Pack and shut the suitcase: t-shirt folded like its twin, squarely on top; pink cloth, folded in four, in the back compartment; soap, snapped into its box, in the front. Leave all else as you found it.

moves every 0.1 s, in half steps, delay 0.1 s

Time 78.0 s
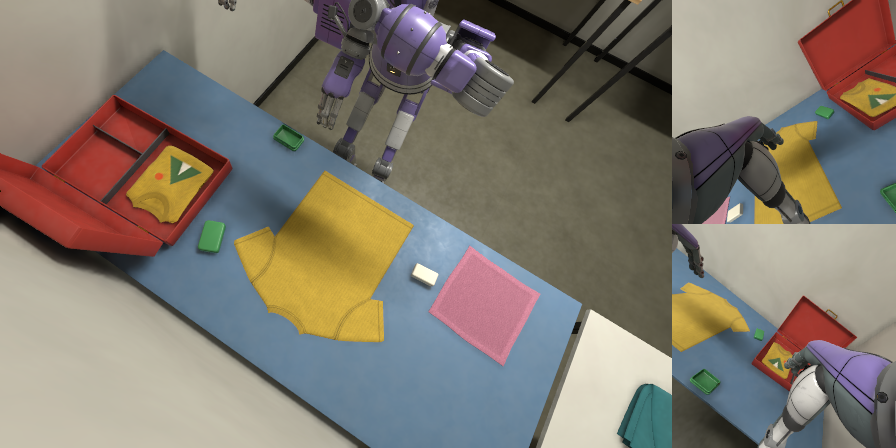C570 R451671470500600500454500411096t515488623i521606624m504606625r487607622e455686530 L511684395500600500546500589096t515512623i521394624m504394625r487393622e588646380

hold
E510504
E534515
E568531
E601546
E624556
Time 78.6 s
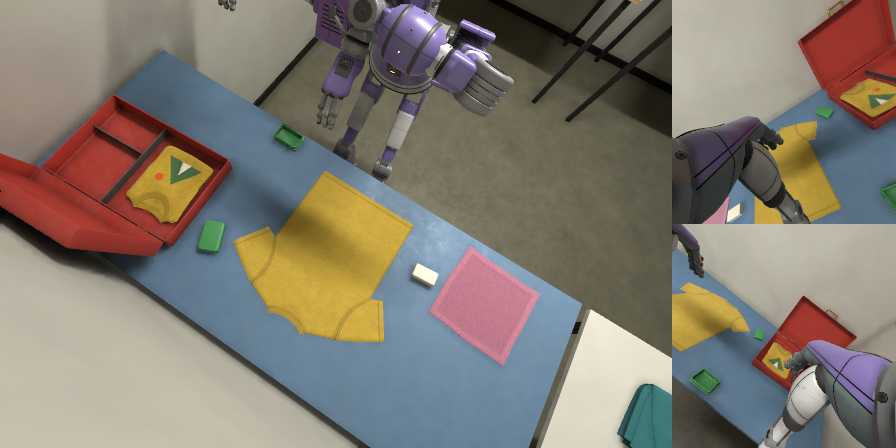C570 R451671470500600500454500411096t515488623i521606624m504606625r487607622e455686530 L511684395500600500546500589096t515512623i521394624m504394625r487393622e588646380

E629558
E616552
E588540
hold
hold
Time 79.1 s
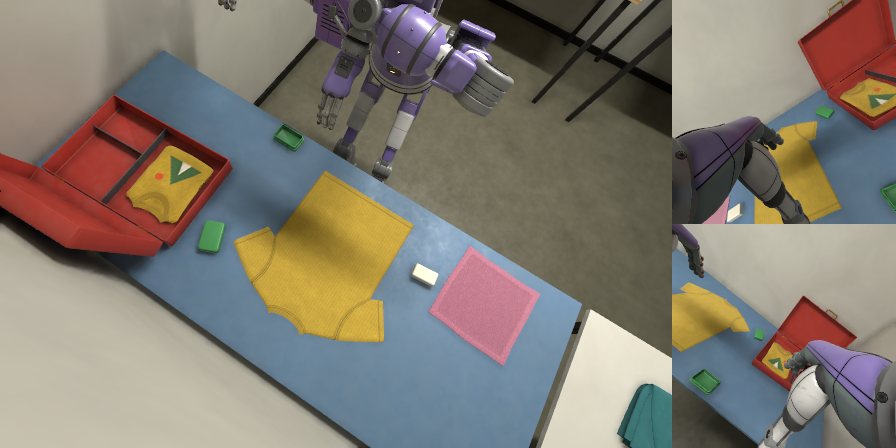C570 R451671470500600500454500411096t515488623i521606624m504606625r487607622e455686530 L511684395500600500546500589096t515512623i521394624m504394625r487393622e588646380

hold
hold
hold
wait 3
Le491518490
Le484534482
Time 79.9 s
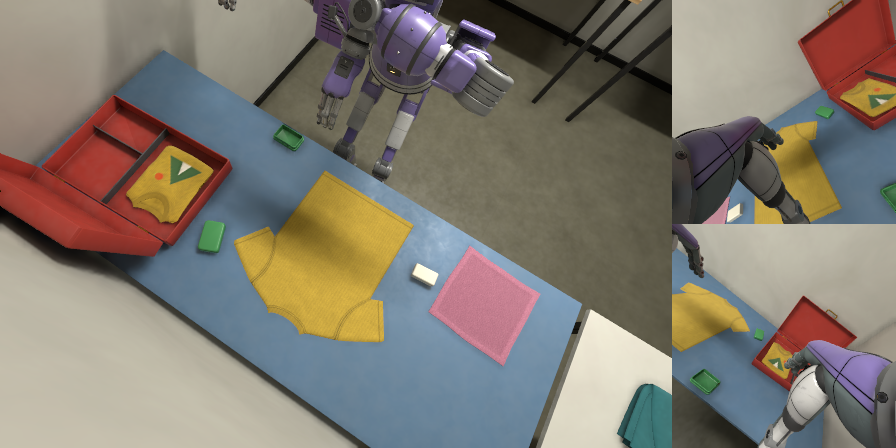C570 R451671470500600500454500411096t515488623i521606624m504606625r487607622e455686530 L511684395500600500546500589096t515512623i521394624m504394625r487393622e588646380

Le483532484
hold
hold
hold
B501501500
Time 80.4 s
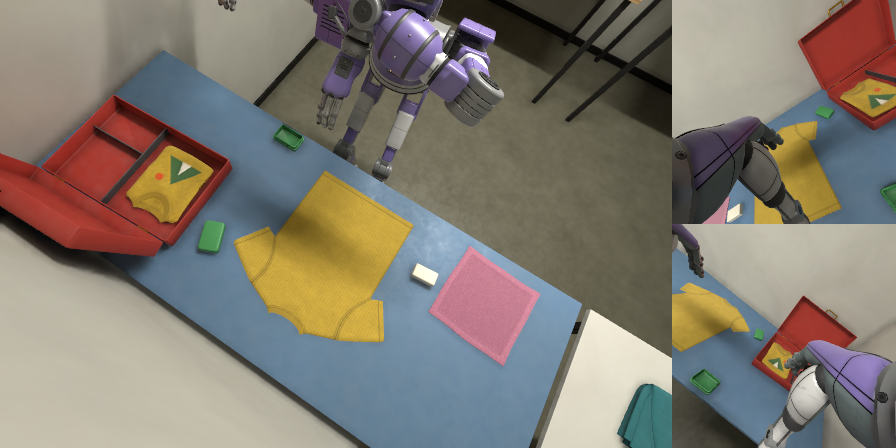C570 R451671470500600500454500411096t515488623i521606624m504606625r487607622e455685530 L511684395500600500546500589096t515512623i521394624m504394625r487393622e586651377

B505504499
B511510497
B519518494
B526524493
B531529491
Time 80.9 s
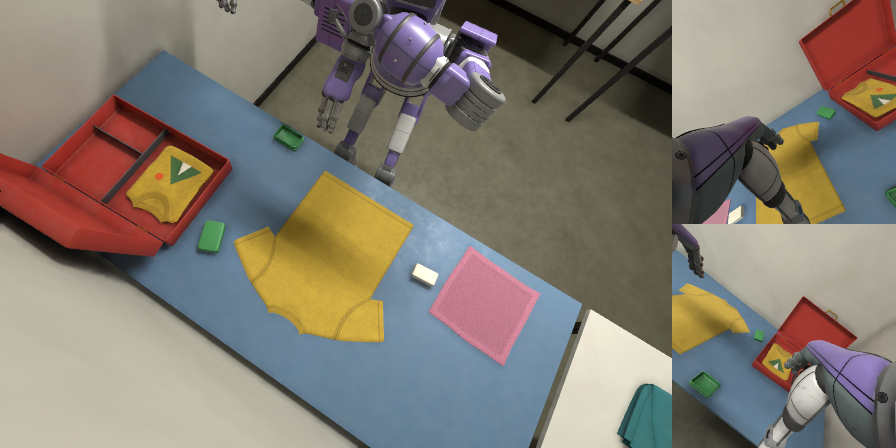C570 R452671466500600500453500412096t515488623i521606624m504606625r487607622e457686526 L512684391500600500547500588096t515512623i521394624m504394625r487393622e586651372

B535533490
B538535489
B539536490
B539535490
B537534490
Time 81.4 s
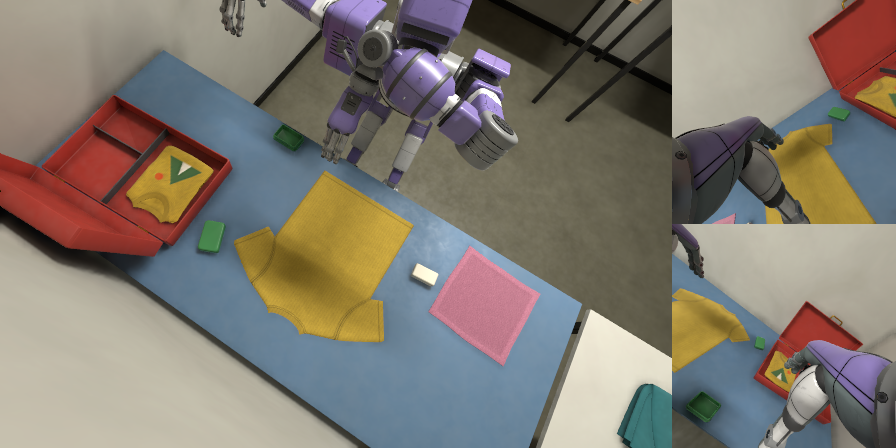C570 R458671446500600500450500413096t515488623i521606624m504606625r487607622e465686506 L515684368500600500550500587096t515512623i521394624m504394625r487393622e589651347

B534532490
B529527491
B523521493
B516515496
B509509498
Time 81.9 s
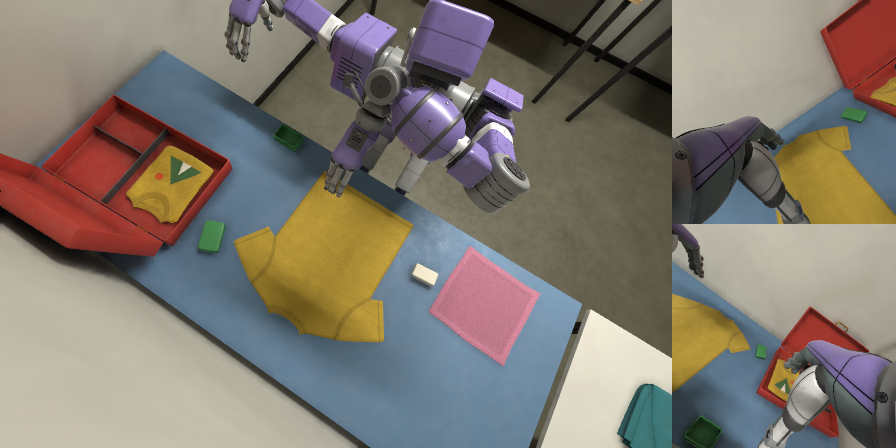C570 R463671427500600500447500415096t515488623i521606624m504606625r487607622e471685488 L518685348500600500553500585096t515512623i521394624m504394625r487393622e590651325

hold
hold
hold
hold
hold
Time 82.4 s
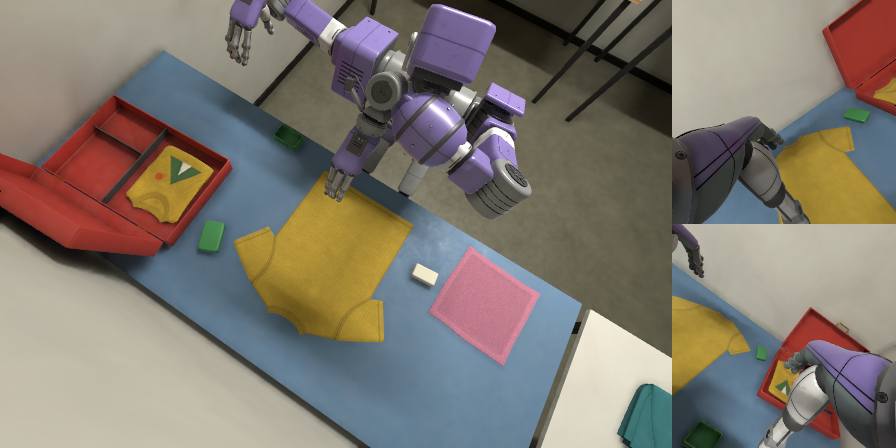C570 R463671426500600500447500415096t515488623i521606624m504606625r487607622e472685485 L518684346500600500553500585096t515512623i521394624m504394625r487393622e590651322

hold
hold
R496502501500502500500
R494504500499504498500
R492506501499506498500
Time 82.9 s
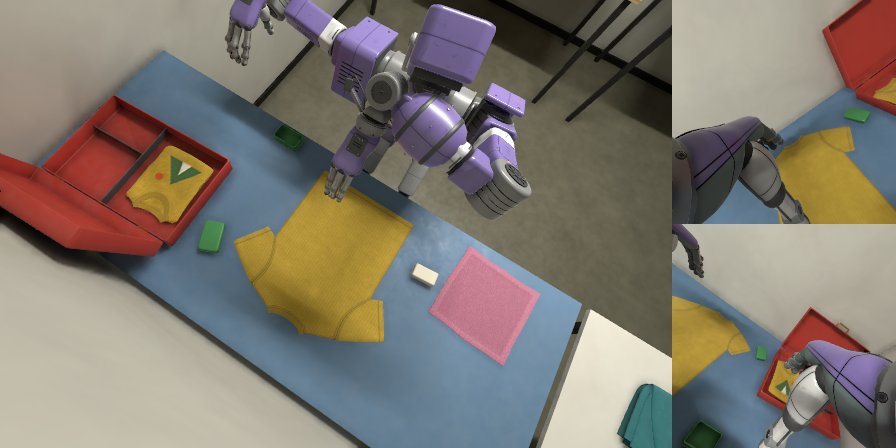C570 R463671426500600500447500415096t515488623i521606624m504606625r487607622e472686485 L518684346500600500553500585096t515512623i521394624m504394625r487393622e590651322

R490508502499508496500e500504500
R487510501499510496500e500506500
R483512500498510494500e501508502
R479516502500512494500e501512504
R477520502499514492500e501512504
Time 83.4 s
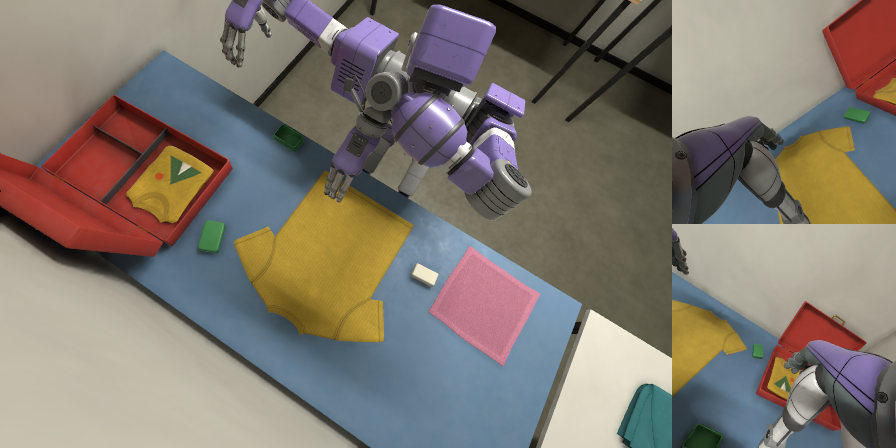C570 R460673426503600499441501419096t515488623i521606624m504606625r487607622e473687486 L518684346500600500553500585096t515512623i521394624m504394625r487393622e590651322

R475522503497516493500e501514504
R475524501497518493500e502516506
R473530502497518493500e502520506
R470534501498520490500e503524503 Le499504498
R468538501498520488500e502526499
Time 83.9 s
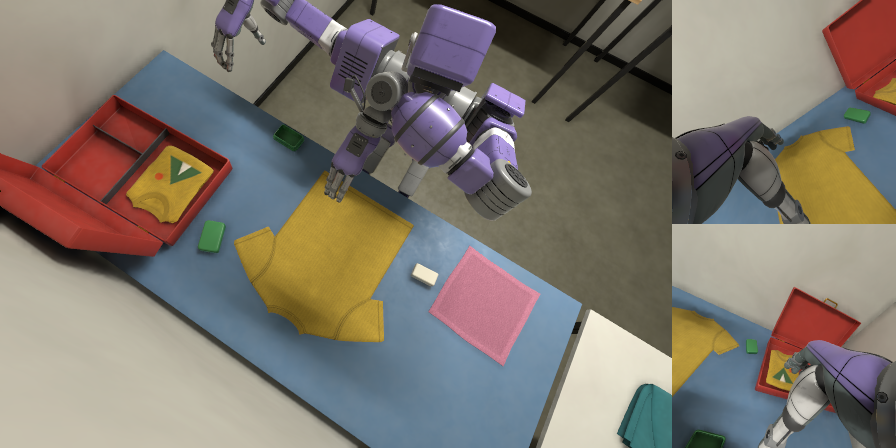C570 R454680426510599496430504429096t515488623i521606624m504606625r487607622e474691487 L518684346500600500553500585096t515512623i521394624m504394625r487393622e590651322

R467540498498520488500e502528499 Le497502499
R468546495498520488500e501532497
R469548492498520488500e500530494
R470556488497520486500e499536492
R470558484497518486500e498536490 Le503494503
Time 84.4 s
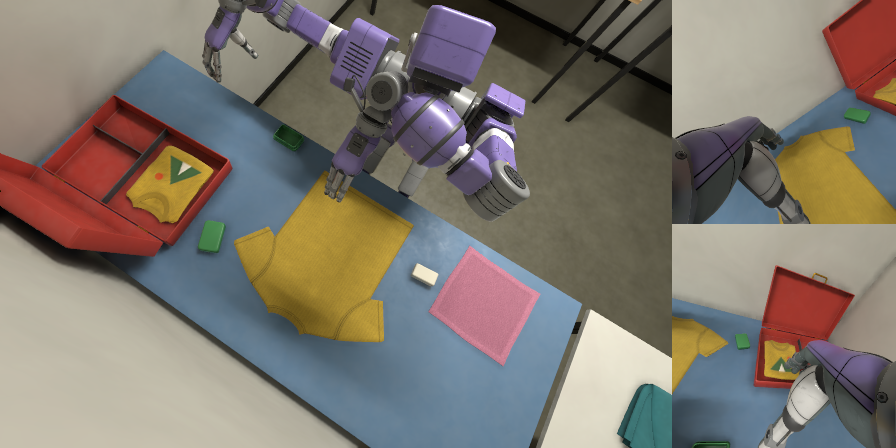C570 R446691425520598491419512442096t515488623i521606624m504606625r487607622e474699487 L518684346500600500553500585096t515512623i521394624m504394625r487393622e590651322

R471562481499518487500e497538486
R474564476499516487500e495538481
R479566467499514487500e497542480
R482568460499514487500e494542474
R487566454499512487500e493542471
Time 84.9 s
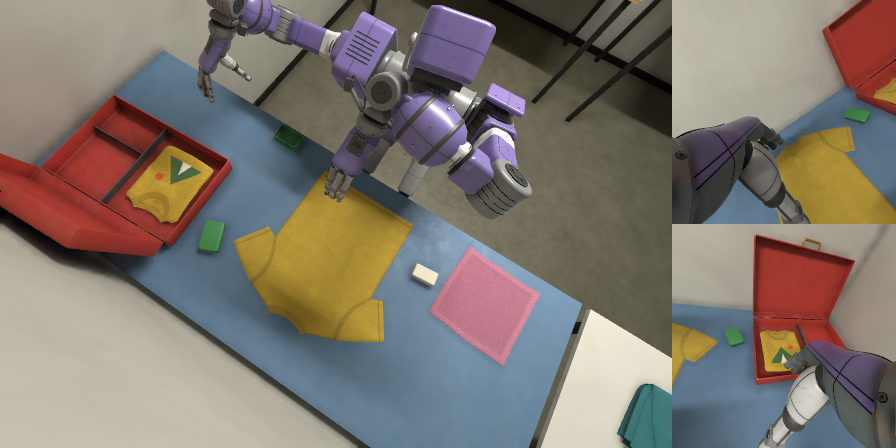C570 R439706419531594486414521455096t515488623i521606624m504606625r487607622e473708483 L518684346500600500553500585096t515512623i521394624m504394625r487393622e591650322

R488566447500510489500e492542467
R492566441501508491500e489538461
R498564434503506492500e487534456
R503558430504504494500e486532452
R508552424503502497500e487528449
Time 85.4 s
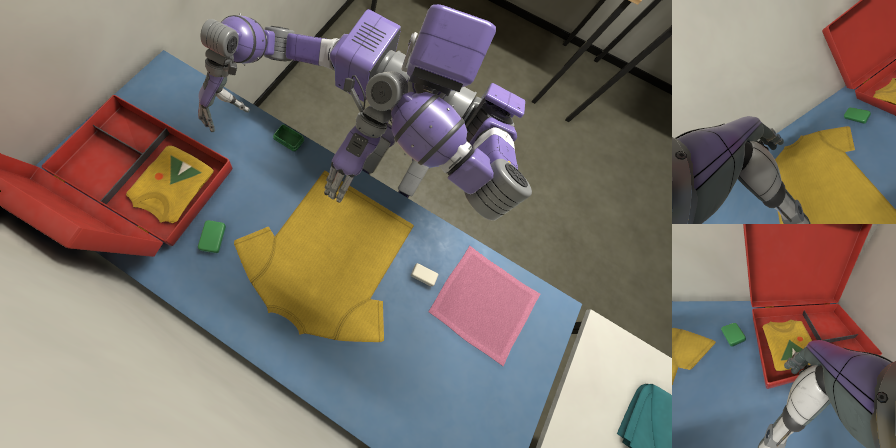C570 R437723405538591484413530462096t515488623i521606624m504606625r487607622e470718473 L518684346500600500553500585096t515512623i521394624m504394625r487393622e590651322

R513550422501500497500e487524449
R516544419503498501500e488522445
R520540417505496502500e486516441
R522532417504496505500
R523528421505496507500
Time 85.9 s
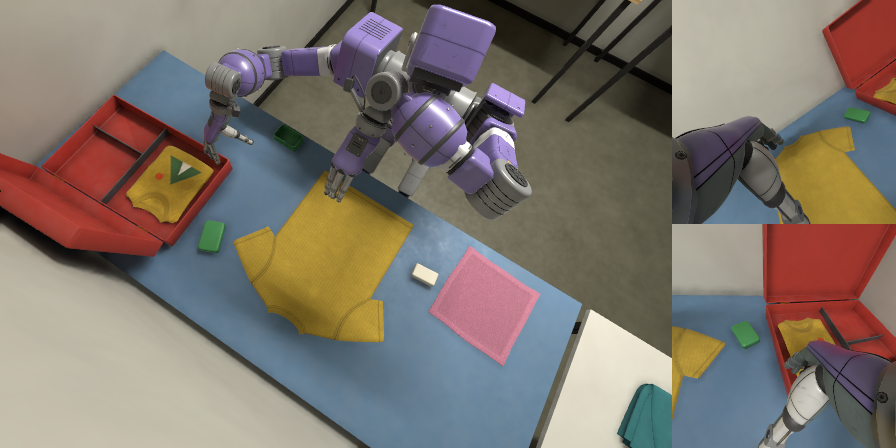C570 R441735385539591488413533463096t515488623i521606624m504606625r487607622e466723459 L518684346500600500553500585096t515512623i521394624m504394625r487393622e590650322

R526522422504494509500e488504445
R527516424504494511500e486496447
R526514428503494514500e487490449
R524510433503494514500e489488453
R524506439503492514500e491486454
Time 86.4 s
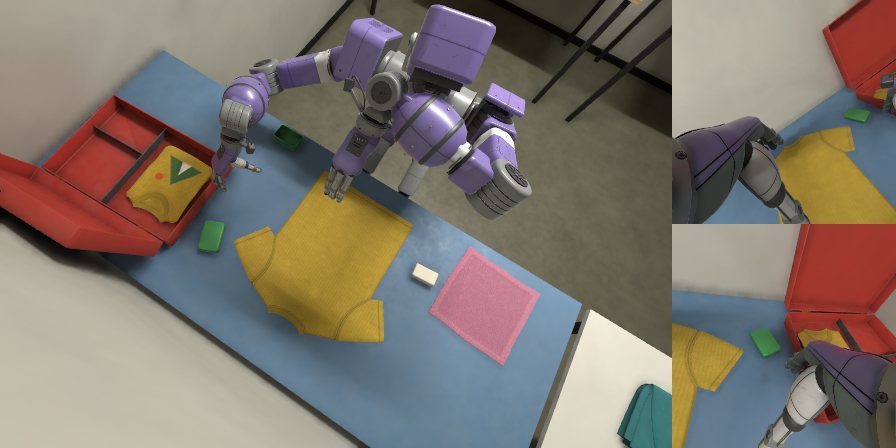C570 R447740365532595494412527460096t515488623i521606624m504606625r487607622e463723445 L518684346500600500553500585096t515512623i521394624m504394625r487393622e590651322

R523502442502492516500e491484454
R521500447502494516500e491482460
R519500454501494515500e493482464
R516498458502494516500e493480466
R514498463502496516500e495480470
